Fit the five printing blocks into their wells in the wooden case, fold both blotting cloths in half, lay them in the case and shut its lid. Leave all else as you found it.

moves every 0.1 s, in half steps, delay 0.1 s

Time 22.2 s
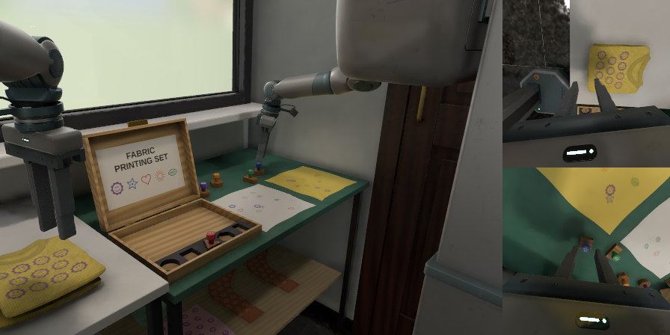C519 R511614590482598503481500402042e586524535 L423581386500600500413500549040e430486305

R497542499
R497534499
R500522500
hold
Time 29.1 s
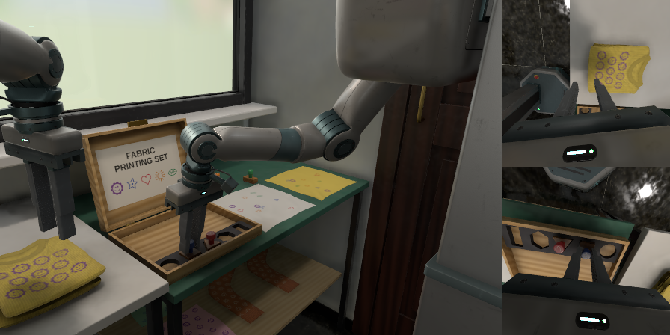C519 R467620440487598511436500424022e553557470 L423581386500600500413500549040e430486305

hold
hold
hold
hold
R503498501500500500512
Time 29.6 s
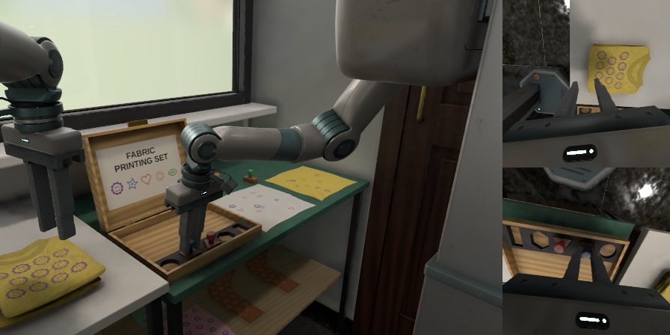C519 R467620440487598511436500424022e553557470 L423581386500600500413500549040e430486305

hold
R503496501
R503484501
R503464501
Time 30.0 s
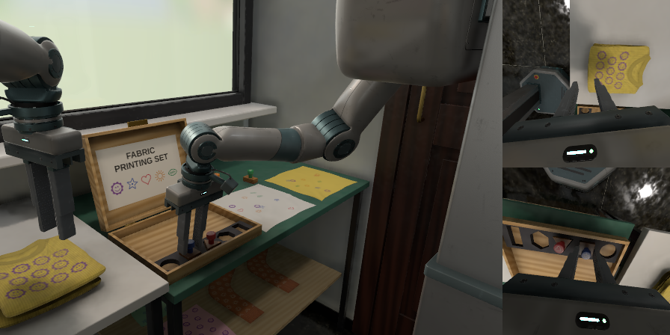C519 R467620440487599511436500424034e553557470 L423581386500600500413500549040e430486305

R505436513
R511412530499498498503
R520412563
R530434596496496495505
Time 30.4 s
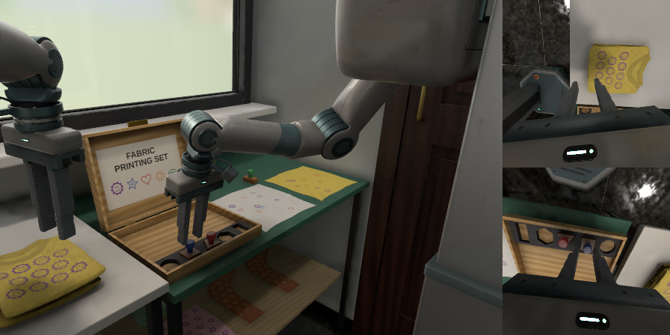C519 R468610442487599511436500423037e553556474 L423581385500600500413500549040e430486305

R537462623496496495500e531484593
R540482639496496495500e542482599
R540494643498494494500
R540498643498494494505
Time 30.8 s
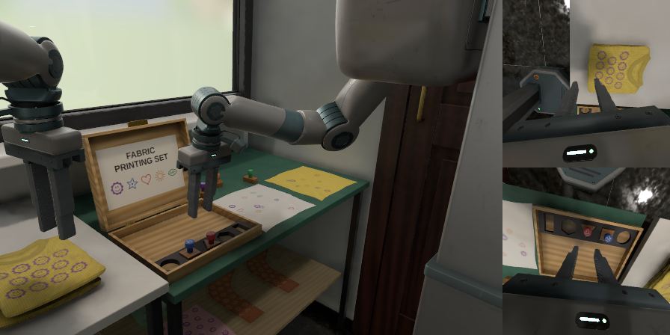C519 R473604461489599509438500422039e559554489 L423581386500600500413500549040e430486305

R542500642
R542498642499496496500
R541498645497496497500
R543500644496496495505
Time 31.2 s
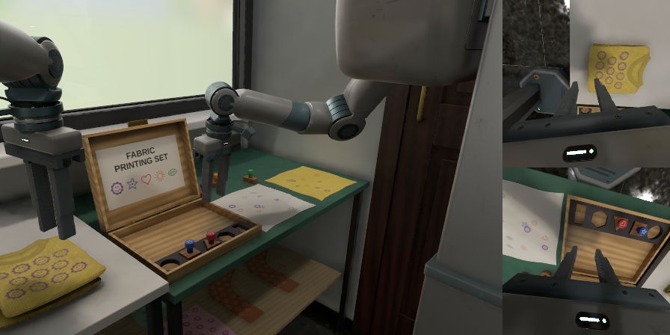C519 R479604483491599507440500420044e568550502 L423581386500600500413500549040e430486305

R541500645496496495500
R541500645499496496500e541460572
R542500642499496496500
R543500644499496496504
